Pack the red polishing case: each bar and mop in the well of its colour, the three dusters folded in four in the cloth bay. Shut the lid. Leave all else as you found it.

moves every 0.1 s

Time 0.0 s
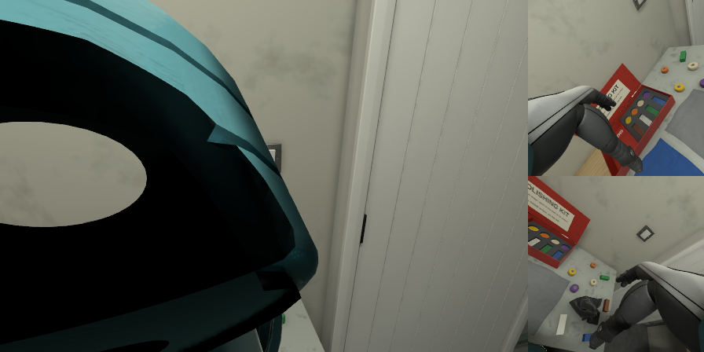C520 R491556282500600500505500600096t515488623i521606624m504606625e560486262 L390563301500600500495500400096t515512623i521394624m504394625e371531209 E503520

hold
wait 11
R498502497497501503500
R494505493493501506500
R490507488489503510500
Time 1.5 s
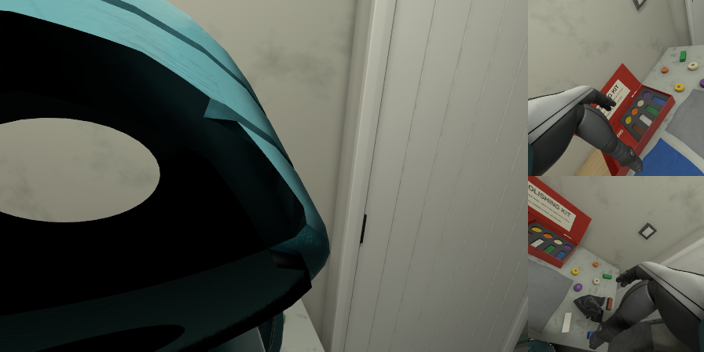C520 R490557281496600496506505600096t515488623i521606624m504606625e561487263 L390563301500600500495500400096t515512623i521394624m504394625e371531209 E503520

R487508483485504514500e508508511
R483508478480506519500e512510514
R480505473474509522500e515514519
R477500469469512524500e516519522
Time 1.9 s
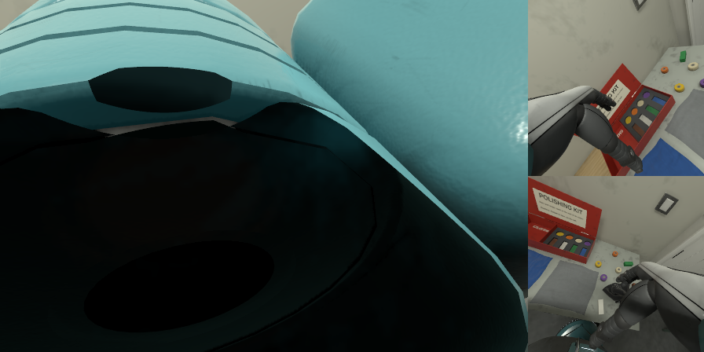C520 R482560271470591470509534594096t515488623i521606624m504606625e565492269 L390563301500600500495500400096t515512623i521394624m504394625e371531209 E503520

R474493468464515526500e518523524
R473483469459518528500e521528526
R475471472453521528500e523532526
R478460480447524528500e525536525
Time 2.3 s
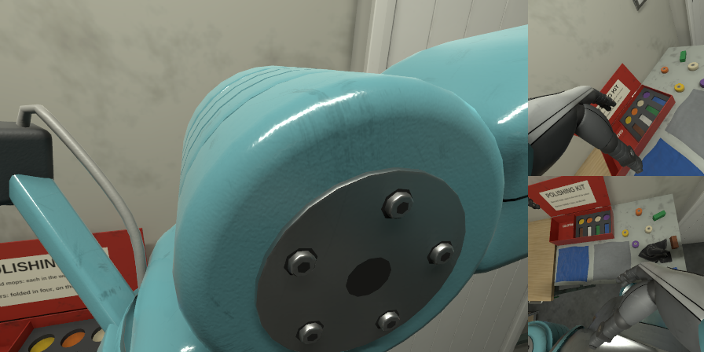C520 R470552257431545443506582557096t515488623i521606624m504606625e573502279 L390563301500600500495500400096t515512623i521394624m504394625e371531209 E503520

R481451493441527527500
R487445509436529525500
R495444527431529523500
R503447544427528521500
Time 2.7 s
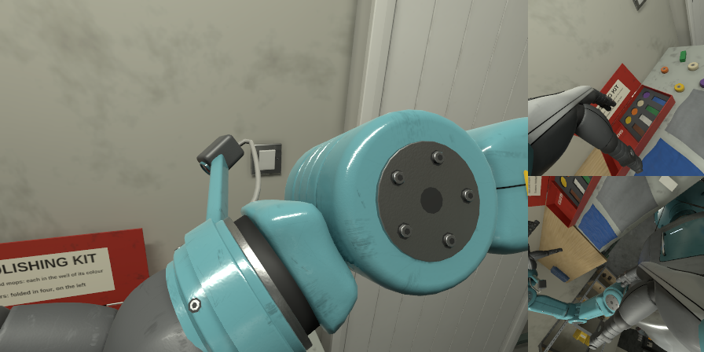C520 R463527260408472471479594474096t515488623i521606624m504606625e584519288 L390563301500600500495500400096t515512623i521394624m504394625e371531209 E503520

R510456557424527519500
R517469567421525518500
R524486574419523518500
R531505579418521518500e518547500
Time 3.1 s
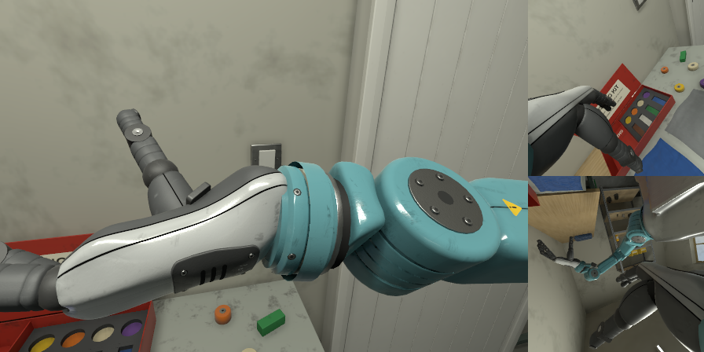C520 R470513290422461550441516421096t515488623i521606624m504606625e593539291 L390563301500600500495500400096t515512623i521394624m504394625e371531209 E503520

R536524578419520520500e518543496
R542538573423521522500e517542493
R550545566431525522500e518543490
R561546560443529518500e516542487
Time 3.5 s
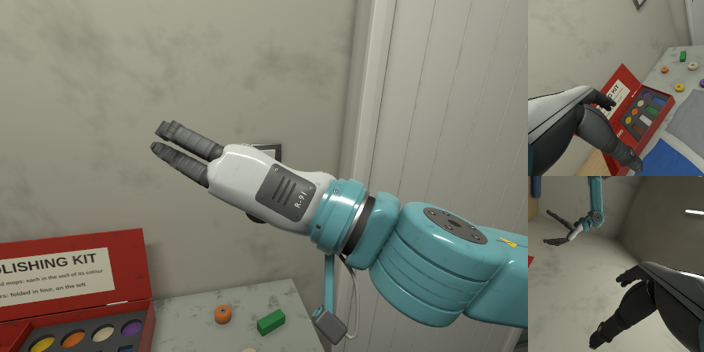C520 R488529322448521583433430476096t515488623i521606624m504606625e600556288 L390563301500600500495500400096t515512623i521394624m504394625e371531209 E503520

R570547551453530513500e519540482
R574552539458530508500e518537480
R573557524461528504500e515532479
R568560509463524501500e515529478
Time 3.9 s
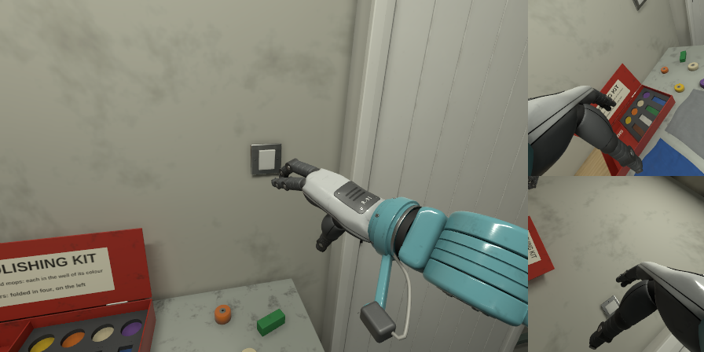C520 R519552338475566570449429549096t515488623i521606624m504606625e607571280 L390563301500600500495500400096t515512623i521394624m504394625e371531209 E503520

R562559496465521499500e514525477
R556555486467518498500e512520478
R550549480470515497500e511517479
R544542476474512496500e510514481
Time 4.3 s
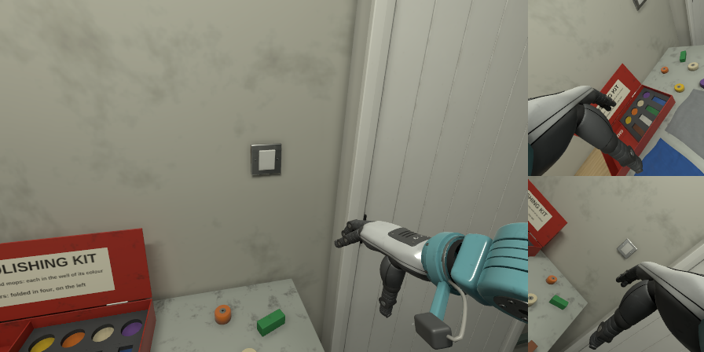C520 R543576332490593536466463586096t515488623i521606624m504606625e613580270 L390563301500600500495500400096t515512623i521394624m504394625e371531209 E503520

R538535475477510496500e508511483
R531528475480508496500e506508486
R524521478484506496500e505506489
R518515482487504497500e504504492
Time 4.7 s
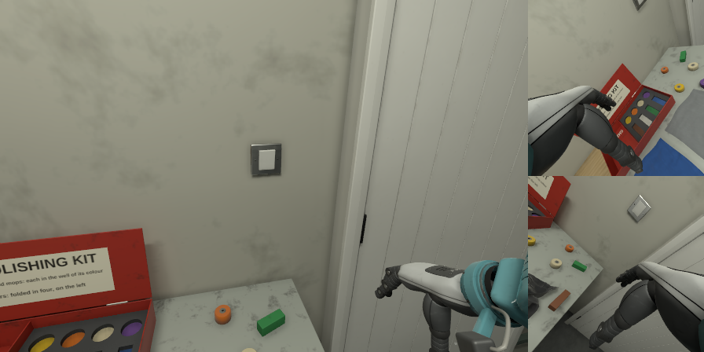C520 R557589321498600509477491597096t515488623i521606624m504606625e616584263 L390563301500600500495500400096t515512623i521394624m504394625e371531209 E503520

R513510487491502498500e502503495
R508506493495501498500
R503502497
hold
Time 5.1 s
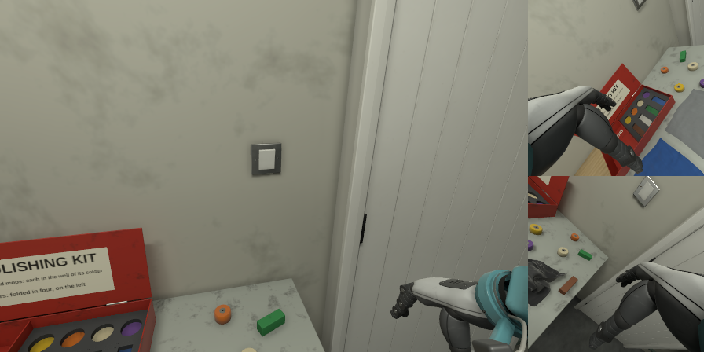C520 R561592317500600500479500598096t515488623i521606624m504606625e617585261 L390563301500600500495500400096t515512623i521394624m504394625e371531209 E503520

hold
hold
E502500
E515504
E540511
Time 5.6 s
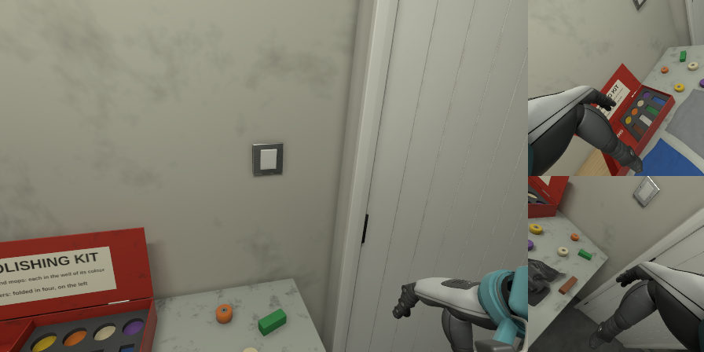C520 R562591316500600500480500598096t515488623i521606624m504606625e618585260 L391563303500600500494500400096t515512623i521394624m504394625e371531211 E504520

E572520
E603528
E629534
E645539
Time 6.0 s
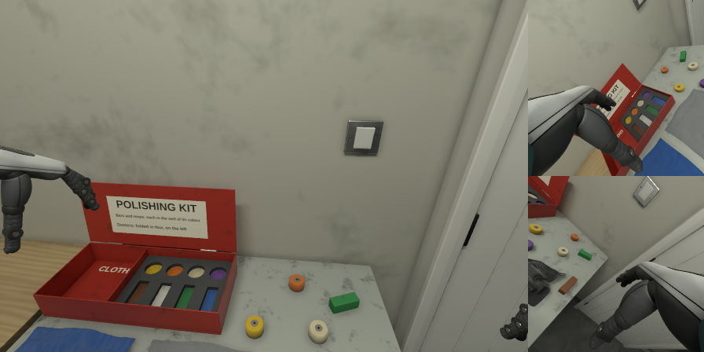C526 R591589286500600500518500598096t515488623i521606624m504606625e622582214 L428560338500600500457500410096t515512623i521394624m504394625e374529261 E526526

E651541
E646540
E631535
E607529
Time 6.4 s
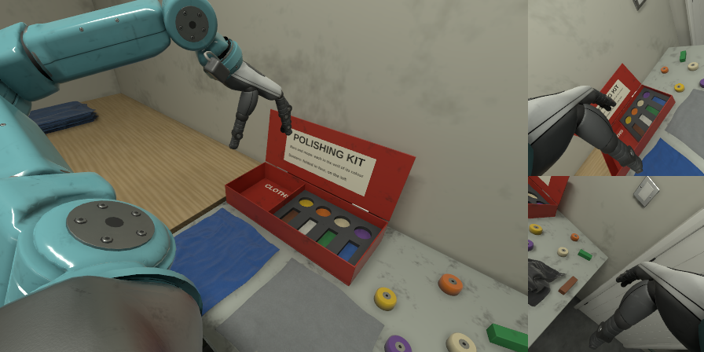C536 R610585222500600500573500568096t515488623i521606624m504606625e591578145 L509556361500600500412500453096t515512623i521394624m504394625e420525330 E562536

E575520
hold
hold
hold
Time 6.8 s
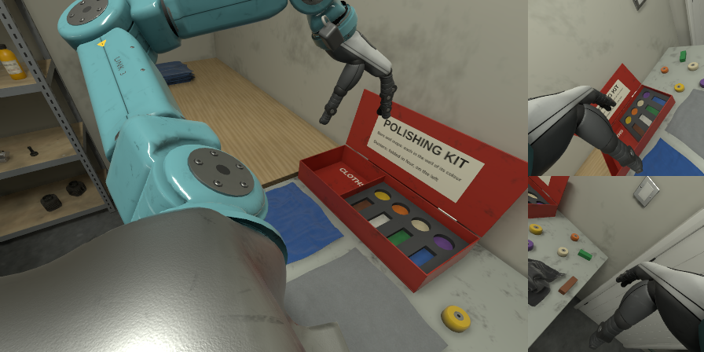C540 R605583195500600500588500548096t515488623i521606624m504606625e568576126 L543555355500600500403500477096t515512623i521394624m504394625e449523348 E577540

hold
hold
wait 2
E496501
E479505
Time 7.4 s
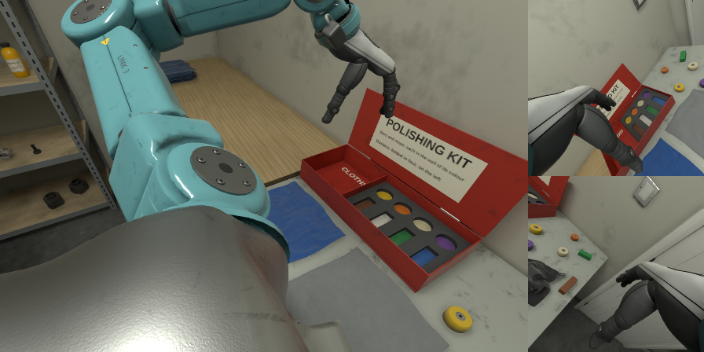C540 R605583196500600500588500548096t515488623i521606624m504606625e568576126 L542554355500600500403500477096t515512623i521394624m504394625e448523348 E577540

E452511
E419518
E389525
E365530
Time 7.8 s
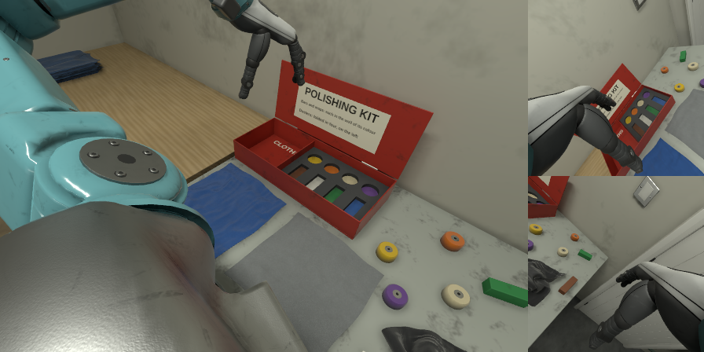C545 R610581235500600500565500576096t515488623i521606624m504606625e599574156 L495553362500600500417500444096t515512623i521394624m504394625e410521322 E556545

E351533
E347534
E353533
E369529
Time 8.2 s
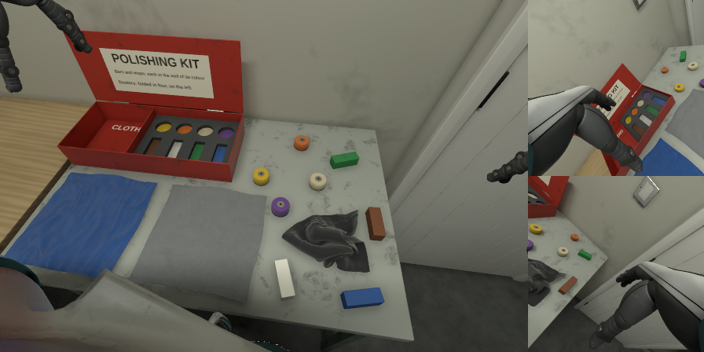C553 R583578301500600500506500600096t515488623i521606624m504606625e622571232 L415550332500600500468500405096t515512623i521394624m504394625e371518249 E519553

E393523
E426516
hold
hold
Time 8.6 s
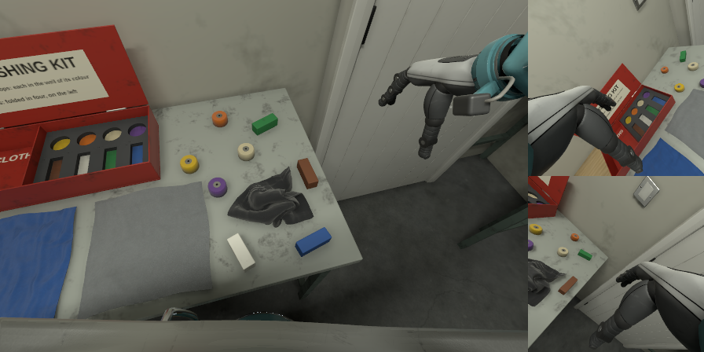C557 R557577324500600500475500597096t515488623i521606624m504606625e616570271 L387548301500600500499500400096t515512623i521394624m504394625e372517208 E501557

hold
hold
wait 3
B500501502
B500507509
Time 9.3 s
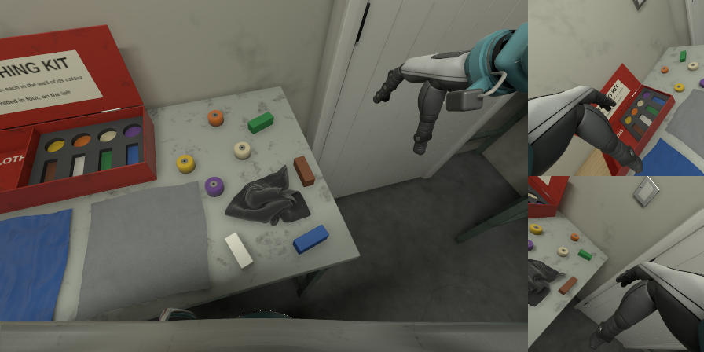C557 R556577324500600500474500596096t515488623i521606624m504606625e615570272 L386548300500600500500500400096t515512623i521394624m504394625e372517207 E500557

B500515521
B500524534
B500532546
B499539555
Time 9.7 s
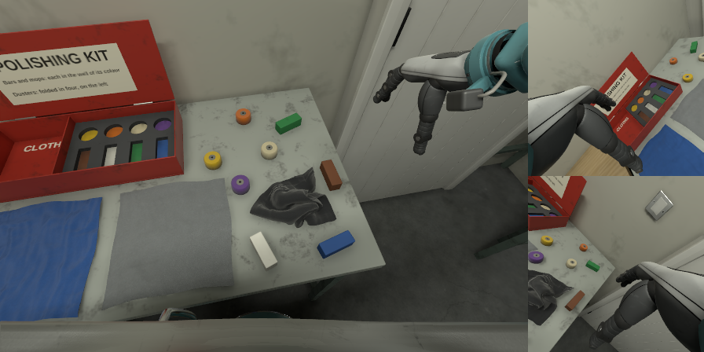C557 R556577324500600500474500596096t515488623i521606624m504606625e615570272 L386548300500600500500500400096t515512623i521394624m504394625e372517207 E500557

B499545563
B498549569
B498552574
B498553576
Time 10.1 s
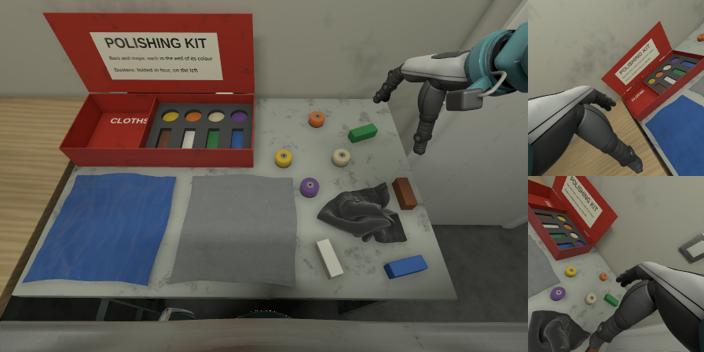C557 R556577324500600500474500596096t515488623i521606624m504606625e615570272 L386548300500600500500500400096t515512623i521394624m504394625e372517207 E500557

R500500499 B498553576
B498552573
B498549568
B498543562
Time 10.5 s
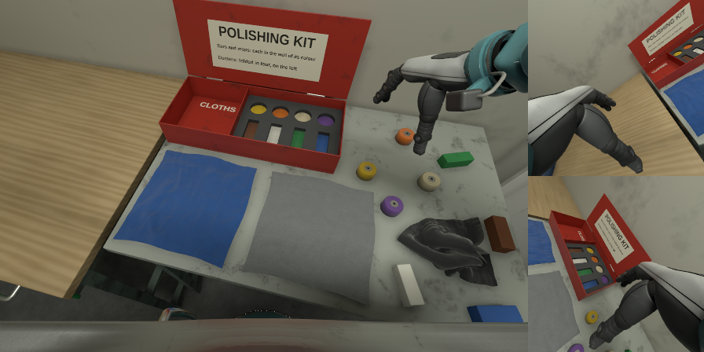C557 R556577324500600500474500596096t515488623i521606624m504606625e616570272 L386548300500600500500500400096t515512623i521394624m504394625e372517207 E500557

B499537554
B500530544
B500523532
B500514520
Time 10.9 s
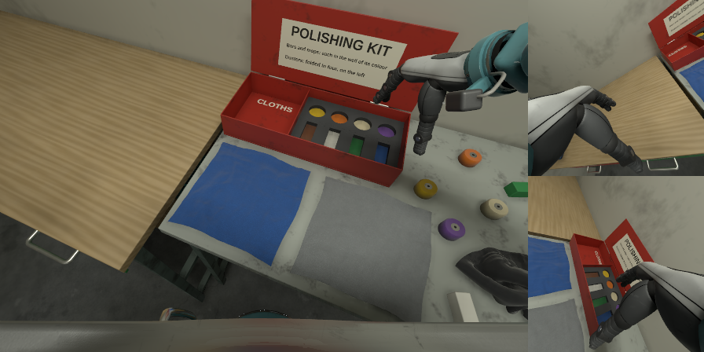C557 R556577324500600500474500596096t515488623i521606624m504606625e616570272 L387548300500600500500500400096t515512623i521394624m504394625e372517207 E500557

B500506508
hold
hold
hold
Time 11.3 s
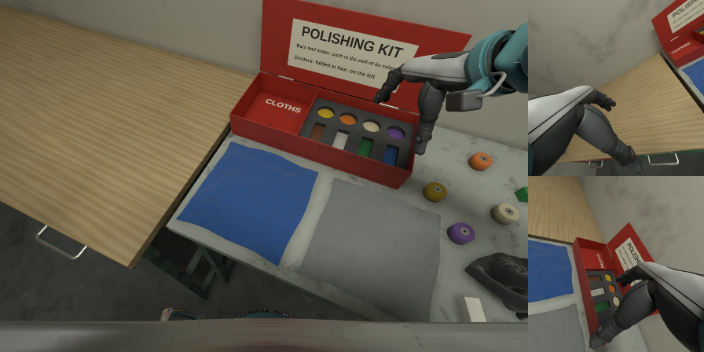C557 R556577324500600500474500596096t515488623i521606624m504606625e615570272 L386548300500600500500500400096t515512623i521394624m504394625e372517207 E500557

hold
E497500
E481499
E452496
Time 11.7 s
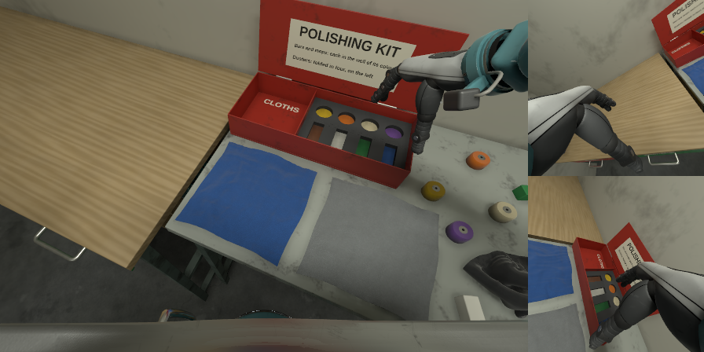C557 R554577326500600500472500596096t515488623i521606624m504606625e614570274 L385548298500600500502500400096t515512623i521394624m504394625e372517204 E499557

E421493
E401491
E401491
E422493
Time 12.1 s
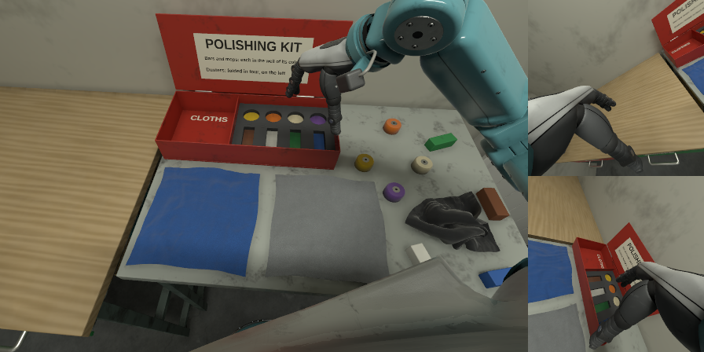C555 R516578338500600500439500579096t515488623i521606624m504606625e591571312 L369549251500600500538500408096t515512623i521394624m504394625e391517159 E478555

hold
hold
hold
hold
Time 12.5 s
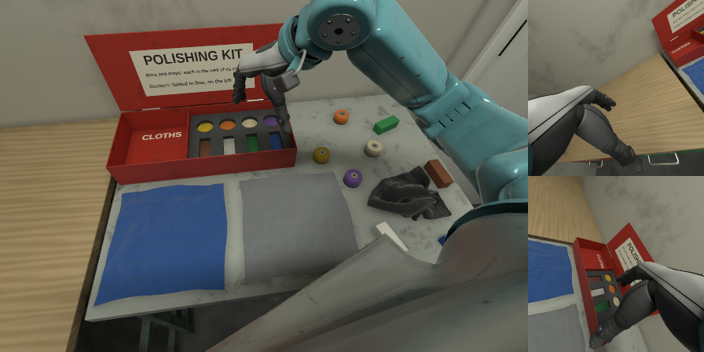C555 R499578339500600500427500569096t515488623i521606624m504606625e577571325 L367549230500600500552500415096t515512623i521394624m504394625e403518143 E469554

hold
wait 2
R506502502m500499500
R513505505t500502501i500498501m500497500
R524509510500499500500t500506501i500496501m500498500
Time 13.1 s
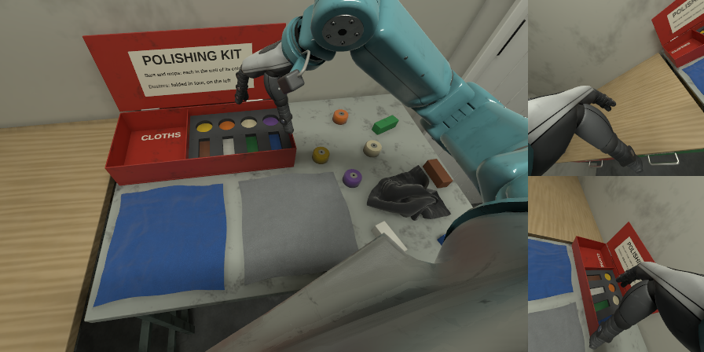C555 R501579340500600500427500569096t515488623i521605624m504605625e580571324 L367549229500600500552500415096t515512623i521394624m504394625e403518142 E469554

R533513515500498500500t500502501i500498501m500498500
R539515517500498500500t500504501i500496501m500498500
R542516518t500511503i500492502m500495501
R542516518500499500500t500503500i500497500m500496500e546476470
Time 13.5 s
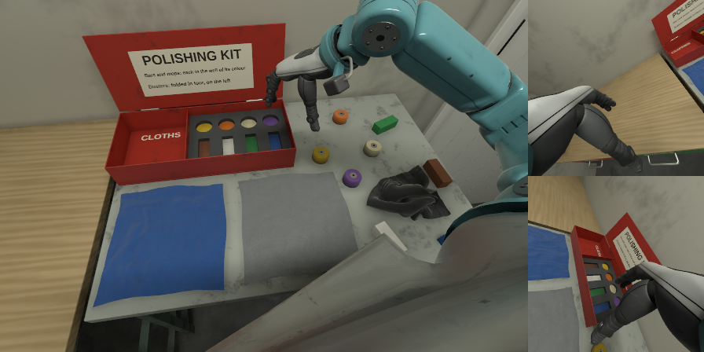C555 R516585346500600500425500567092t515494625i521600626m504602625e599565314 L367549229500600500552500415096t515512623i521394624m504394625e403518142 E469554

R542515518500498500500t500507502i500496501e538479470
R540515517500498500500t500495499i500502499e526492472
R540516517500498499500t500500499i500498499m500495500e516509474
R541517517t500499499
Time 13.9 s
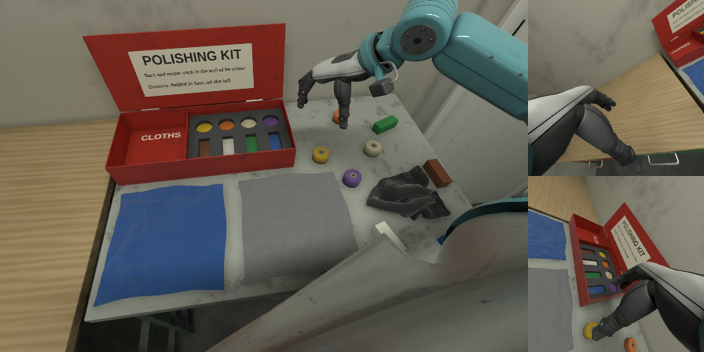C555 R533591354499600500423499564087t515496625i521597626m504599625e611562302 L367549229500600500552500415096t515512623i521394624m504394625e403518142 E469554

R542517517500499499500i500497499m500495500
R542516518500498499500t500502499i500497500m500496500
R542516518i500495500m500495500
R542516518500498500500t500503500
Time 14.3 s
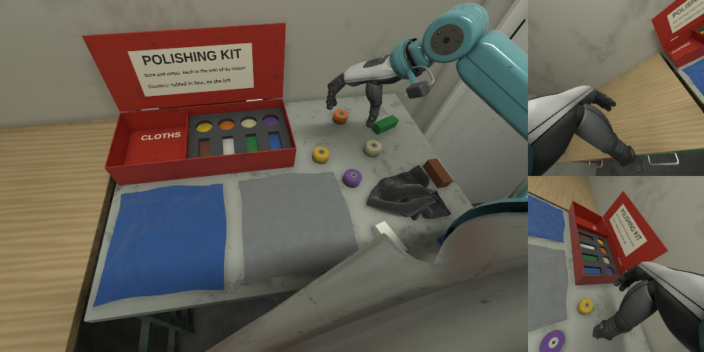C555 R550597361500600500422500563078t515499624i521593625m504592625e613570294 L367549229500600500552500415096t515512623i521394624m504394625e403518142 E469554

R542516517t500505500i500495500m500496500
R541517517500498499500t500505500m500497500
R539520517i500497500m500497500
R535526515500499499500t500504500
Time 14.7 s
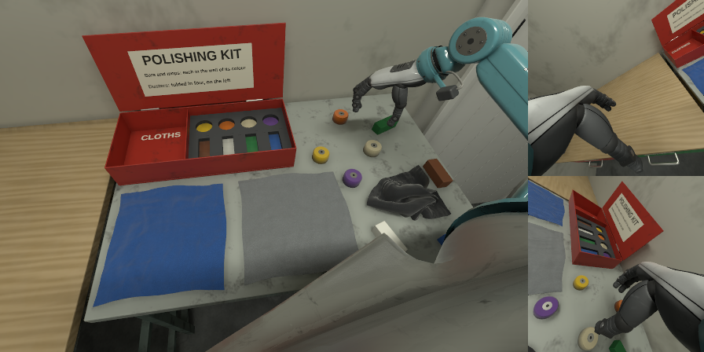C555 R567605368500600500420500561069t516504624i521588625m504588625e613572291 L367549229500600500552500415096t515512623i521394624m504394625e403517142 E469554

R529532512500499500500t500507500i500494500m500497499
R520538508t500501500i500499500m500499500
R512540504t500501500
R506532501
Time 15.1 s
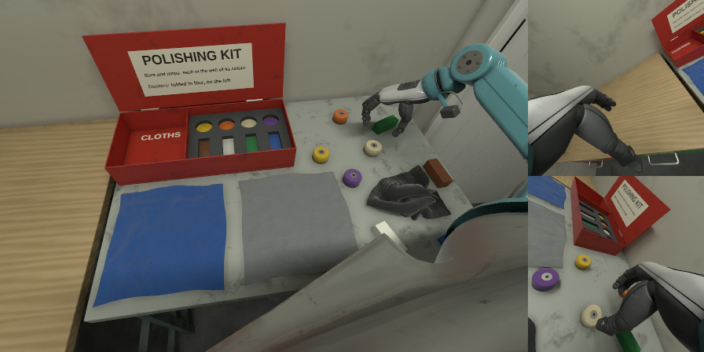C555 R577619372499600500420500560063t515507624i521585625m504586625e611576291 L367549229500600500552500415096t515512623i521394624m504394625e403517142 E469554

R503522500
R501511500
hold
hold
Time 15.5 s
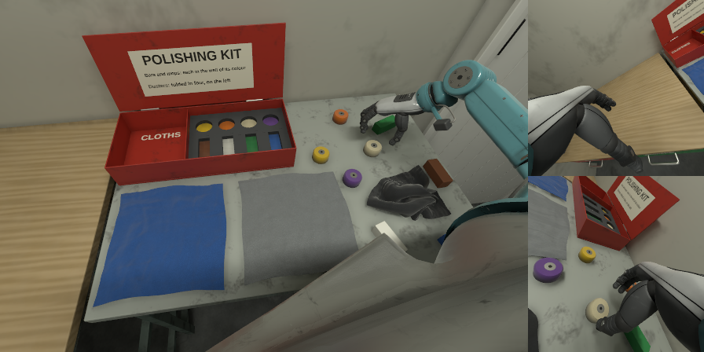C555 R577625372500600500420500560064t515508624i521586625m504587625e610578290 L367549229500600500552500415096t515512623i521394624m504394625e403517142 E469554

hold
hold
hold
R501500500
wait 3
R500502500
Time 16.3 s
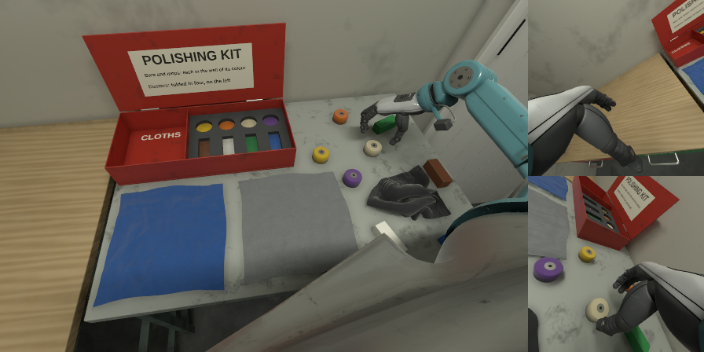C555 R578625372500600500420500560064t515508624i521586625m504587625e610578290 L367549229500600500552500415096t515512623i521394624m504394625e403517142 E469554

R500504501i500499500
R500509501t500501500m500499500
R500512500m500498500
R500515499t500504500i500497500
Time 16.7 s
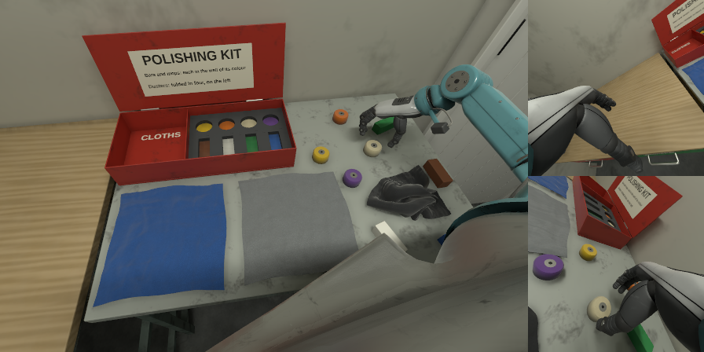C555 R578629372500600500420500560063t516508624i521585625m504586625e609579290 L367549229500600500552500415096t515512623i521394624m504394625e403517142 E469554

R500516500500500499500t500502500i500498500m500498500
R500516500t500505500i500496500
R500514500t499500500i500500501
R500511500i500501500
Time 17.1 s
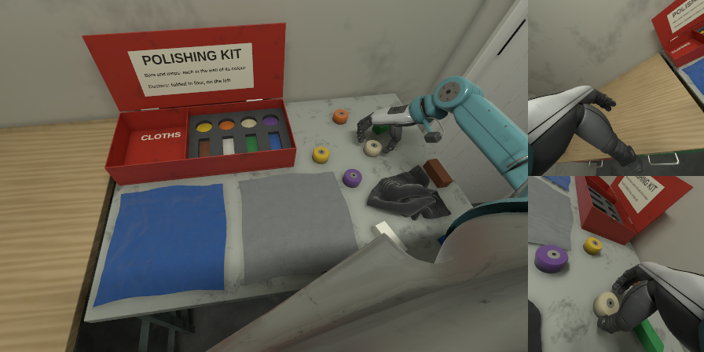C555 R578635372500600500420501560057t515512625i521582625m504584625e607581290 L367549229500600500552500415096t515512623i521394624m504394625e403517142 E469554

R500507501i500501500
Rt500499500
hold
hold
Rt500505500i500495500m500495500
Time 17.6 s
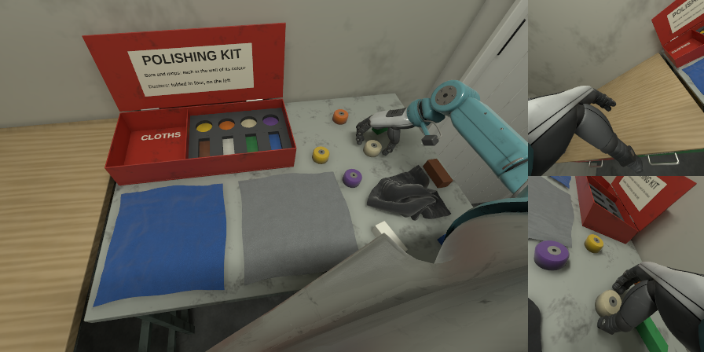C555 R578637372500600500420500560058t515510625i521583625m504584625e607582290 L367549229500600500552500415096t515512623i521394624m504394625e403517142 E469554

hold
Ri500495500m500495500
Rt500504500i500495500m500495500
Rt500504500i500495500m500495500
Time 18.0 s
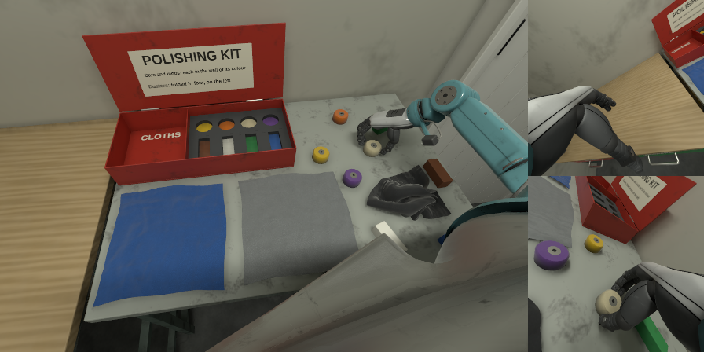C555 R578637372500600500420500560046t515516625i521577626m504577625e607582290 L367549229500600500552500415096t515512623i521394624m504394625e403517142 E469554

Rt500504500i500495500m500495500
Rt500504500i500495500m500495500
Rt500499500i500499500m500495500
Rm500495500
Rt500503499i500497499m500499499
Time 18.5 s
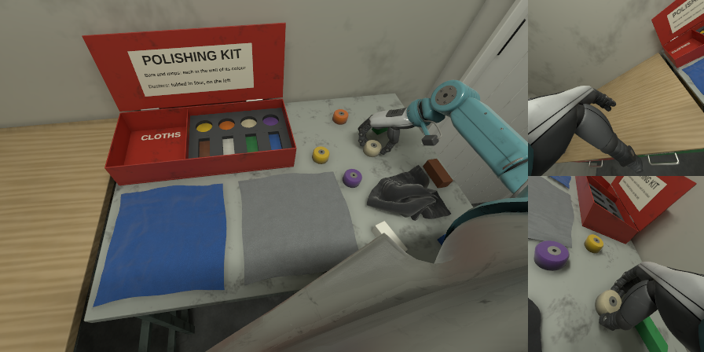C555 R578637372500600500420500560042t515515625i521574626m504571626e607582290 L367549229500600500552500415096t515512623i521394624m504394625e403517142 E469554

Rt501510499i500494499m500499499
Rt501515498i500492499m500498499
Rt501516497i500491498m500497499
Ri500490498m500496499
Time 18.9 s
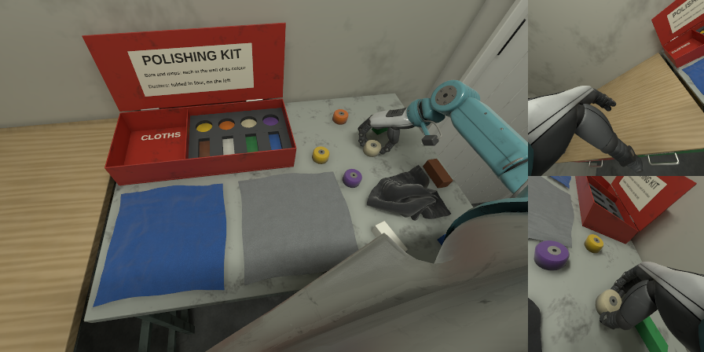C555 R578637372500600500420500560039t515519624i521573625m504572625e607582290 L367549229500600500552500415096t515512623i521394624m504394625e403517142 E469554

Rt501514498m500495499
Rt501513498i499490498
hold
R500499500
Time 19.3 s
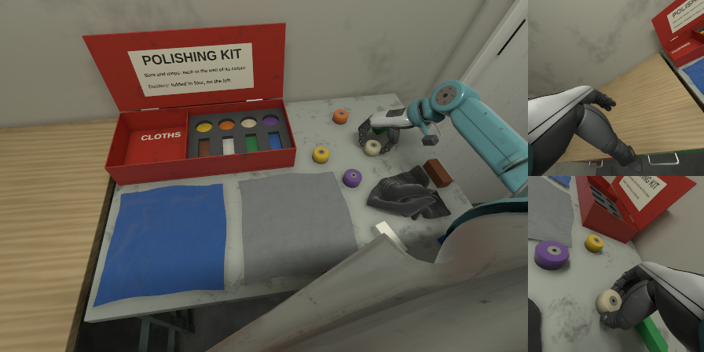C555 R578637372500600500420500560038t515519624i521573625m504571625e607582290 L367549229500600500552500415096t515512623i521394624m504394625e403517142 E469554

R500494500
R501486500
R501473499
R500462500
